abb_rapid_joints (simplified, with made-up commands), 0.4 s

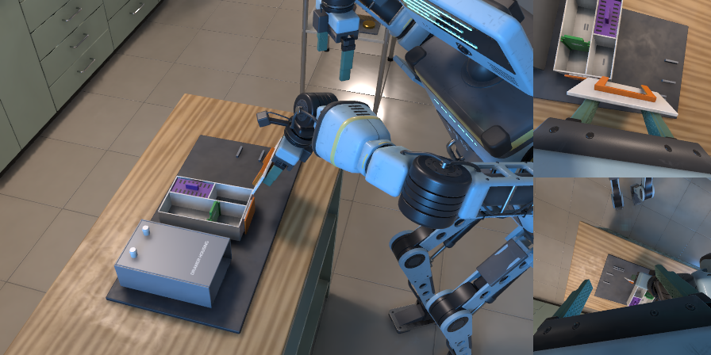R joints 161 34 -84 99 -52 110 -106, 406 -148 335, 0 0 -100, 0 100 0, 110. L joints 139 6 -99 87 89 -65 -132, 554 -95 112, 34 -27 -90, -60 -80 1, 69. Torso joints 325. Base. Camera 849 778 981, -22 -68 -70, -95 31 -1
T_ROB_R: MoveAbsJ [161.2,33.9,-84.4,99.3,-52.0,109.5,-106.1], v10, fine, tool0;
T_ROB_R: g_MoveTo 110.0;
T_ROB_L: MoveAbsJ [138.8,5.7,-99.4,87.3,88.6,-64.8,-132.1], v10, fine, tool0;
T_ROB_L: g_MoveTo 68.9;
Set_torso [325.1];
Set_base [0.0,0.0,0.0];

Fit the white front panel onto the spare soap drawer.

T_ROB_L: MoveAbsJ [136.8,0.4,-98.0,64.5,101.8,-81.2,-150.4], v300, fine, tool0;
T_ROB_L: g_MoveTo 59.4;
